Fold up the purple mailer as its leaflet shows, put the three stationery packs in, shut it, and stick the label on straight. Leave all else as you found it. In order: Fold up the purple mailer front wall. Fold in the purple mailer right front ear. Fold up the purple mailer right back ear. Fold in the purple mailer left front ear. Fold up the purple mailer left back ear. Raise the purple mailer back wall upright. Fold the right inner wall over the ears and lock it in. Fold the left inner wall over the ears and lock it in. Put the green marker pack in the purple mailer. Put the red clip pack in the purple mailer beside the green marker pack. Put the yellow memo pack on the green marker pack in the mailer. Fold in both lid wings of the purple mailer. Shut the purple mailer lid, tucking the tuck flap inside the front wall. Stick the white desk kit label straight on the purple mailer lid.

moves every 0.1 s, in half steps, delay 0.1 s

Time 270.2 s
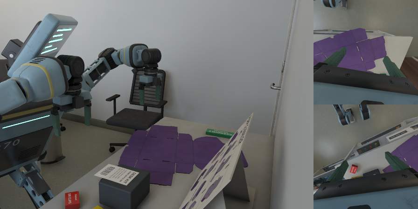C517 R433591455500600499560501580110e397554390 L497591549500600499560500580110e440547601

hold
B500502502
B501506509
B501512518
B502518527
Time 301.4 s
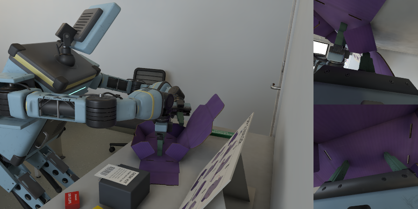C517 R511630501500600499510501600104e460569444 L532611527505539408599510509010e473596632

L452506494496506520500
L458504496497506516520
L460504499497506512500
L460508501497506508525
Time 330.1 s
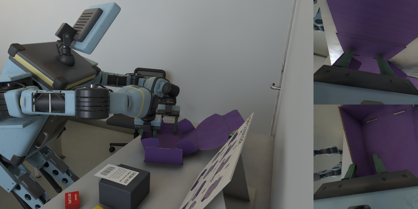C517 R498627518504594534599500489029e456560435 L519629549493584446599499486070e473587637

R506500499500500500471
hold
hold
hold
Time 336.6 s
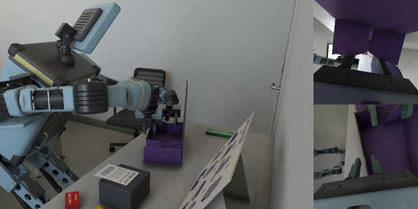C517 R498613516505594534600498491026e454552432 L519614534489532406599496487057e467603636

R512438425507446470500
R516456403507430460492
R517468395508426458500
R521476395510426459500e448552425 Le498508498
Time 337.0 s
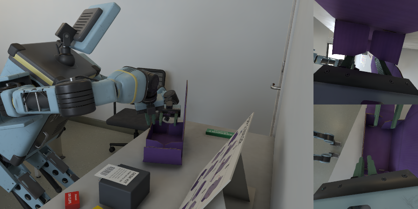C517 R500600498511590542591474532009e444555415 L519614534489532406599496487057e467603636

R525486394508428458500e457578440
R528494390508430458491e466594457
R528504390507432460500e472572472
R527510394505436464500
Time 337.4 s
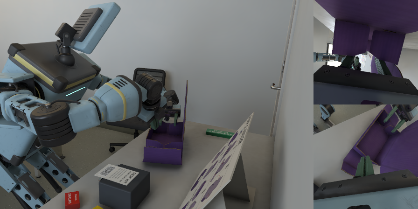C517 R504597475512583554551448569000e435572405 L519614534489532406599496487057e467603636

R526524404505446468500
R523546416504458476500
R517568443501474486500
R510576475501488494500
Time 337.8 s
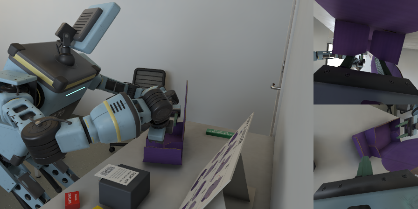C517 R509603455507579561512439578000e433579403 L519614534489532406599496487057e467603636

R505556494
hold
hold
R504502500
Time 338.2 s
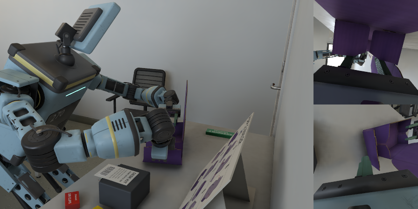C517 R509612453507579561509438578000e432582403 L519614534489532406599496487057e467603636

hold
R503508510
R505520535
R506528551502498498516
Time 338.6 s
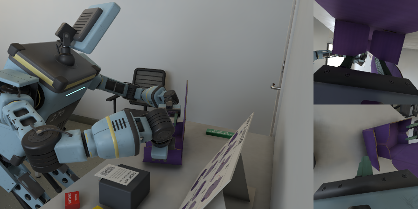C517 R510614456507579561509438578000e433583404 L519614534489532406599496487057e467603636

R506522545506498499500
R505510531512500499533
R504502520514502499500
R505496514514500499526
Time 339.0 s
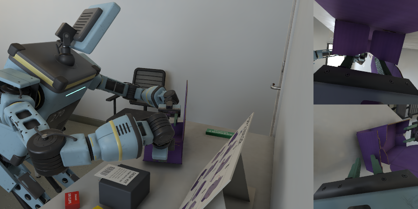C517 R510617464508574567508433574036e434586405 L519614534489532406599496487057e467603636

R505496514514500499500
R504496518514500497526
R504498520516500497500
R504500518514500499500
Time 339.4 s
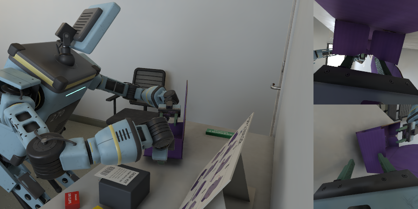C517 R511615468508566575507425566076e433589406 L519614534489532406599496487057e467603636

R505502510508500501500
hold
R502502500
hold
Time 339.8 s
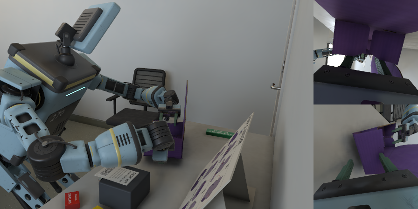C517 R511615469508563577507422563076e433591406 L519614534489532406599496487057e467603636

R503504506502500500500
R504510520508500499500e500508502
R505516533512500499490e501514506
R507514535512500499500
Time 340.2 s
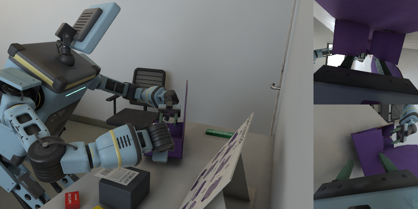C517 R511617473509559580506419559071e433592407 L519614534489532406599496487057e467603636

R507508533508500499487
R505500533502500500500
R505492535496500502500
R507486537486500501500
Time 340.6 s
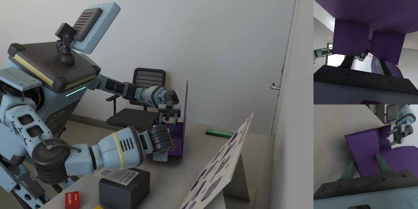C517 R512617480509557581506418557058e435593409 L519614534489532406599496487058e467603636

R507484541482500502493
R508488543480500502500
R507494539474502500493
R508500523466508495500
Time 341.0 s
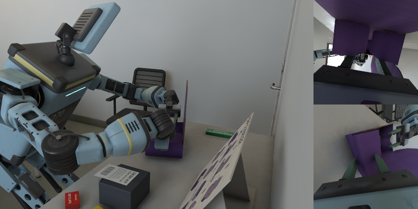C517 R513614487509568573507427568046e440589412 L519614534489532406599496487057e467603636

R509502509461512489497
R512504503457514484500
R514508503455512482500
R514510503455512482500
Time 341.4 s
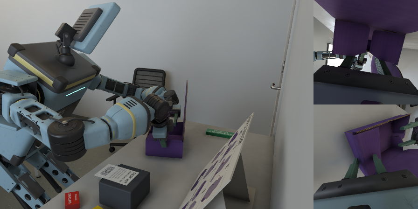C517 R514614489523587544508453588042e445578415 L519614534489532406599496487057e467603636

R514512503457510482497
R516516501458508480500
R516520499458508478497
R518522498458506476500e523474534
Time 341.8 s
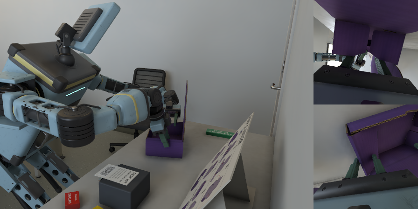C517 R517617489539591513510482598037e450571421 L519614534489532406599496487057e467603636

R518528496460504476497
R519538492468502479500
R515540489477500484497
R509528491483500492500
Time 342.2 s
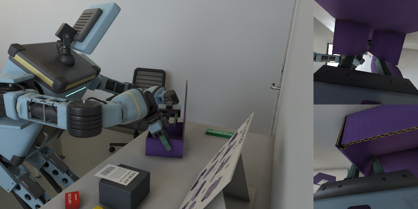C517 R520623488553584491510504599031e453569427 L519614534489532406599496487057e467603636

R505512494490500499487
R503504494500500500500
R500502500508500501490
R500500498512500501500
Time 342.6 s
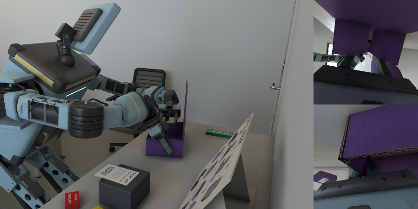C517 R520624486554583489511506599012e453570426 L519614534489532406599496487057e467603636

R502500500512500499497
L502524500
hold
R502500500500500502497
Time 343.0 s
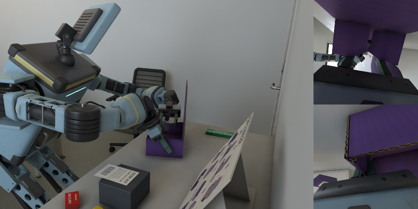C517 R520624486555583494511500599009e451571424 L519614534489532406599496487057e467603636

hold
R502500500
R502502500502500500505
R502506498
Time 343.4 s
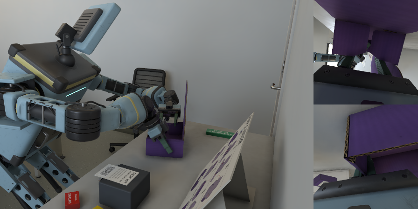C517 R520624486555583493511501599013e452571424 L519614534489532406599496487057e467603636

R502510498
R502512498
R502512498500500502495
R502510498
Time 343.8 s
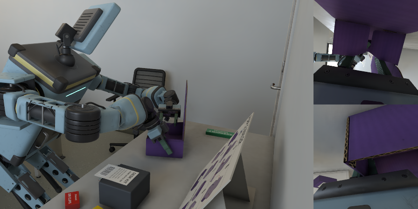C517 R520625486555583494511500599010e451572424 L519614534489532406599496487057e467603636

R502516498
R502526498500500500497
R502538498
R500550498
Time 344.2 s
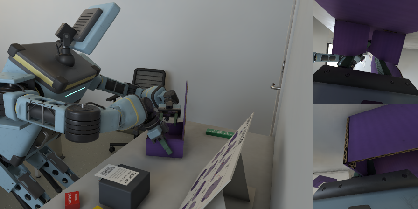C517 R520625486555583493511501599009e452572424 L519614534489532406599496487057e467603636

R500558498
hold
R500554498502498502507
R502550498
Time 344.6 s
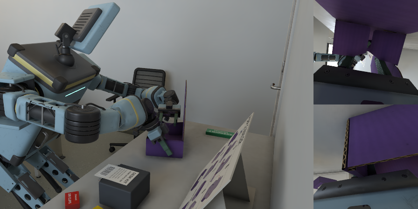C517 R520627486554584494511500599010e452573424 L519614534489532406599496487057e467603636

hold
hold
hold
R504526498 L504498498
R504510500 L504474504503496506480
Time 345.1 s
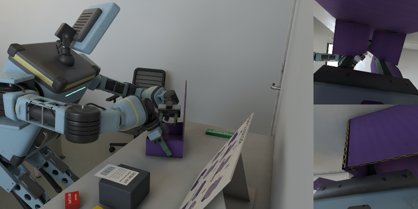C517 R520627486553585494511500599010e452572424 L519614534489533406599497487057e467603636

R504506500 L506458545514478523500
L506456591526460544472e469422576
R504506500 L507470609533450555500
L511488601535448559489
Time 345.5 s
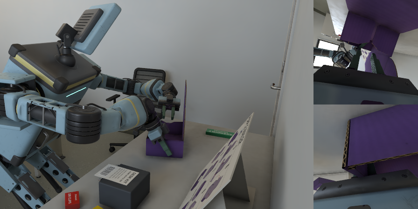C517 R520627486553585494510500599010e451572424 L520606547499544410598520509024e462589649

R504508498502500496500 L512504591535448561500
R504508498506500497500 L515514588535448561494
R504506498508500495500 L513518585535448559500
R504506498508500495500 L513522583535450557495
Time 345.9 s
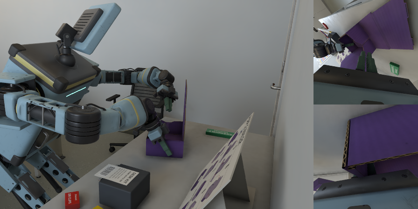C517 R520627486553585497510497599009e451573423 L522607567506567426569551551004e458580655

R504506498506500495500 L512538571532454553500e508482495
R504506498506500495500 L513556557528460547500e515488489
L512572547524464542500
L511576539521470536500
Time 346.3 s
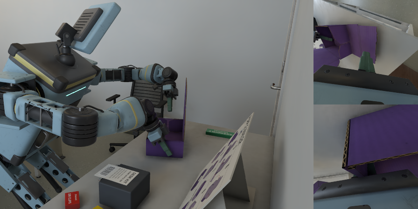C517 R520627486553585501511492599009e450574421 L524616582499583444527554580000e460578653

R504506500501500494500 L506548523512482521500
L501518506505494506500
hold
hold
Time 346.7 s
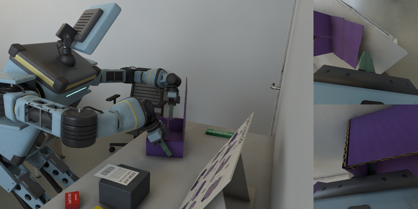C517 R520627486554584501510492599009e449574421 L525625586494586450510550586000e461579651

L501512486492500501500
L498520472486500501500
L497516466488502501500
L497498464492502501500
